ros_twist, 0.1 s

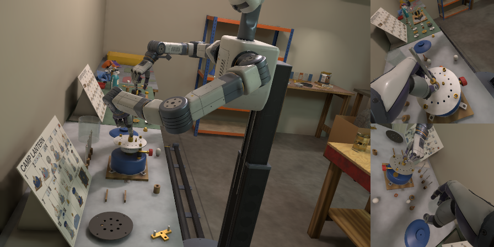R 444 -274 1133, 0 0 -100, 71 71 0, 27, tips 15 18 124, 15 76 125, 6 44 75, -10 40 67, -21 39 60. L 476 3 998, -35 0 -94, -4 100 1, 2, tips 15 -35 124, 16 -58 126, 7 -45 64, -10 -41 57, -22 -41 52. Base. Camera 513 1325 1538, -19 -92 -33, -98 14 15

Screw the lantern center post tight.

right_twist: {linear: {x: 0.000, y: 0.000, z: 0.000}, angular: {x: 0.00, y: 0.00, z: 0.00}}
right_gripper: {position: 0.027}
right_thumb: {thumb_x: 0.000, thumb_y: 0.000, thumb_z: 0.000}
right_index: {index_x: 0.000, index_y: 0.000, index_z: 0.000}
right_middle: {middle_x: 0.000, middle_y: 0.000, middle_z: 0.000}
right_ring: {ring_x: 0.000, ring_y: 0.000, ring_z: 0.000}
right_little: {little_x: 0.000, little_y: 0.000, little_z: 0.000}
left_twist: {linear: {x: 0.000, y: 0.000, z: 0.000}, angular: {x: 0.00, y: 0.00, z: 0.00}}
left_gripper: {position: 0.000}
left_thumb: {thumb_x: 0.000, thumb_y: 0.000, thumb_z: 0.000}
left_index: {index_x: 0.000, index_y: 0.000, index_z: 0.000}
left_middle: {middle_x: 0.000, middle_y: 0.000, middle_z: 0.000}
left_ring: {ring_x: -0.004, ring_y: -0.010, ring_z: -0.008}
left_little: {little_x: 0.000, little_y: 0.000, little_z: 0.000}
cmd_vel: {linear: {x: 0.000, y: 0.000}, angular: {z: 0.00}}
